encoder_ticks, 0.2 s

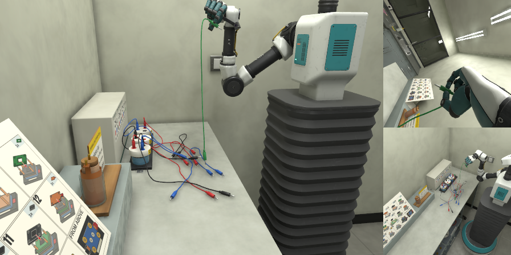R joints 44 10 136 82 -86 -26, 408 -13 538, 48 67 -57, -20 71 67, 0, tips 19 35 106, 20 55 107, 6 45 62, -11 43 56, -23 41 51. Torso joints 452. Base. Camera 613 1004 512, -12 -94 -33, -99 13 0
2554,2165,3597,2984,1074,1747,0,19,35,106,20,55,107,6,45,62,-11,43,56,-23,41,51,452,0,0,2048

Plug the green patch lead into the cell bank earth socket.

2554,2163,3597,2983,1073,1747,0,21,46,101,21,44,100,6,45,62,-11,43,55,-22,41,51,452,1,-44,2047
